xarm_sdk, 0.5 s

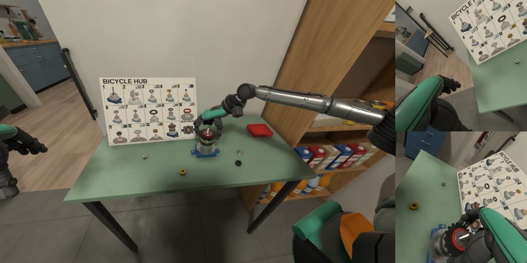R 509 -269 110, 1 1 -100, 66 75 1, 68, tips 15 4 125, 24 87 125, 6 88 125, -10 40 64, -21 39 57. L 451 213 194, 0 0 -100, -100 0 0, 96, tips 15 12 123, 21 -106 124, 4 -106 125, -13 -107 122, -28 -104 102. Base. Camera 143 -37 449, 71 -36 -61, -41 -91 6
right.set_servo_cartesian([509.4, -268.8, 109.6, 179.2, 0.3, 138.8])
right.set_gripper_position(602)
right.move_thumb(15.5, 4.1, 124.6)
right.move_index(23.5, 86.6, 125.2)
right.move_middle(6.0, 87.6, 125.1)
right.move_ring(-9.7, 40.5, 63.6)
right.move_little(-21.4, 39.2, 57.3)
left.set_servo_cartesian([450.7, 212.5, 194.5, 179.9, 0.3, -90.0])
left.set_gripper_position(850)
left.move_thumb(15.1, 12.0, 123.1)
left.move_index(21.1, -105.7, 124.2)
left.move_middle(4.0, -106.2, 125.3)
left.move_ring(-12.5, -106.9, 121.5)
left.move_little(-28.1, -104.4, 102.2)
base.move(0.0, 0.0, 0.0)

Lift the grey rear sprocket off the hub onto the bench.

right.set_servo_cartesian([509.9, -268.8, 133.4, 179.2, 0.3, 138.8])
right.set_gripper_position(469)
right.move_thumb(15.5, 13.5, 124.7)
right.move_index(22.8, 80.7, 125.2)
right.move_middle(6.0, 81.8, 125.1)
right.move_ring(-9.6, 40.5, 58.0)
right.move_little(-20.9, 39.5, 54.0)
left.set_servo_cartesian([450.8, 212.6, 194.5, 180.0, 0.3, -90.0])
